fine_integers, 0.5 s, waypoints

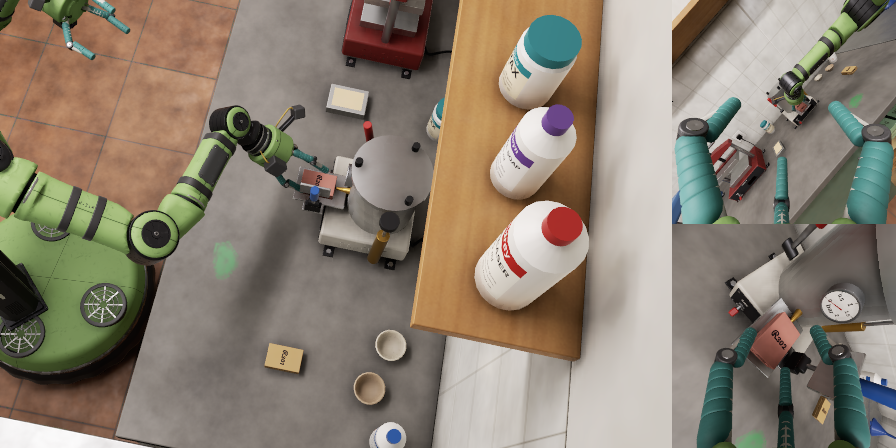R 624 -406 156, 54 -50 -68, 46 -50 74, 69. L 396 -39 372, 36 -93 -7, -91 -33 -26, 102. Camera 175 -919 1608, 27 25 -93, 82 -56 9
62362,-40599,15612,21844,8783,4367,6931,39564,-3931,37190,14403,-12894,16077,10200

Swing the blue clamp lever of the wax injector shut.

56978,-40484,27039,22498,6650,8410,6375,39503,-3898,37224,14406,-12890,16087,10198
